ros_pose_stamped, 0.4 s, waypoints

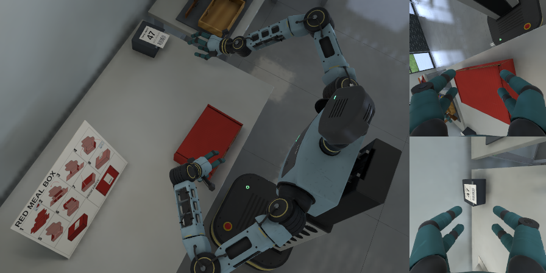R 645 -330 156, 84 7 -53, -53 -4 -85, 52, tips 19 -34 131, 19 34 131, -19 34 131, -19 -34 131. L 342 104 155, -26 -61 -74, 30 68 -67, 75, tips 18 46 131, 19 -45 131, -19 -46 131, -19 46 131. Base. Camera 283 604 1594, 9 -38 -92, -88 -47 11
right_pose: {position: {x: 0.6453, y: -0.3303, z: 0.1556}, orientation: {x: -0.643, y: 0.594, z: -0.327, w: 0.356}}
right_gripper: {position: 0.0517}
right_thumb: {thumb_x: 0.0185, thumb_y: -0.0342, thumb_z: 0.1314}
right_index: {index_x: 0.0186, index_y: 0.0337, index_z: 0.1307}
right_middle: {middle_x: -0.0186, middle_y: 0.0340, middle_z: 0.1310}
right_ring: {ring_x: -0.0186, ring_y: -0.0339, ring_z: 0.1311}
left_pose: {position: {x: 0.3420, y: 0.1041, z: 0.1554}, orientation: {x: -0.190, y: -0.914, z: 0.351, w: 0.071}}
left_gripper: {position: 0.0749}
left_thumb: {thumb_x: 0.0183, thumb_y: 0.0459, thumb_z: 0.1311}
left_index: {index_x: 0.0186, index_y: -0.0453, index_z: 0.1311}
left_middle: {middle_x: -0.0186, middle_y: -0.0457, middle_z: 0.1313}
left_ring: {ring_x: -0.0186, ring_y: 0.0458, ring_z: 0.1313}
base: {forward: 0.0000, left: 0.0000, turn_left: 0.000}

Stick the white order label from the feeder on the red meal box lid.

right_pose: {position: {x: 0.6483, y: -0.3302, z: 0.1536}, orientation: {x: -0.644, y: 0.594, z: -0.326, w: 0.355}}
right_gripper: {position: 0.0518}
right_thumb: {thumb_x: 0.0185, thumb_y: -0.0347, thumb_z: 0.1310}
right_index: {index_x: 0.0186, index_y: 0.0336, index_z: 0.1313}
right_middle: {middle_x: -0.0186, middle_y: 0.0338, middle_z: 0.1313}
right_ring: {ring_x: -0.0186, ring_y: -0.0338, ring_z: 0.1306}
left_pose: {position: {x: 0.3447, y: 0.1041, z: 0.1544}, orientation: {x: -0.190, y: -0.914, z: 0.351, w: 0.072}}
left_gripper: {position: 0.0751}
left_thumb: {thumb_x: 0.0187, thumb_y: 0.0453, thumb_z: 0.1311}
left_index: {index_x: 0.0186, index_y: -0.0451, index_z: 0.1307}
left_middle: {middle_x: -0.0186, middle_y: -0.0452, middle_z: 0.1309}
left_ring: {ring_x: -0.0186, ring_y: 0.0458, ring_z: 0.1306}
base: {forward: 0.0751, left: -0.0035, turn_left: 0.007}
